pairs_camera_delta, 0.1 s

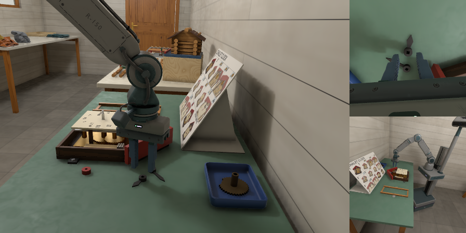R -75 112 617, -5 93 35, -95 -15 28, 32. Base. Camera 1186, 5 -94 -35

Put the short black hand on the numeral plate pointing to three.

position x=-1 y=+10 z=+3 | base forward=+0 left=+0 turn_left=+0.0
